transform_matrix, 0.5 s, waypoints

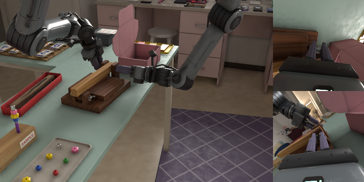R 403 43 85, 66 75 0, 69 -61 -39, 15. L 475 124 81, 32 -28 -91, 68 -60 43, 21. Base. Camera -801 286 624, 86 -22 -47, -26 -97 -1
right matrix: 0.296 0.693 0.658 0.403 -0.257 -0.605 0.753 0.043 0.920 -0.392 -0.001 0.085; gripper: 0.015
left matrix: 0.657 0.681 0.323 0.475 0.754 -0.596 -0.277 0.124 0.004 0.425 -0.905 0.081; gripper: 0.021
base: 0.000 0.000 0.000

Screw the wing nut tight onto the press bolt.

right matrix: 0.299 0.691 0.658 0.402 -0.257 -0.606 0.753 0.043 0.919 -0.394 -0.003 0.086; gripper: 0.000
left matrix: 0.658 0.681 0.322 0.468 0.753 -0.596 -0.277 0.118 0.003 0.425 -0.905 0.081; gripper: 0.000
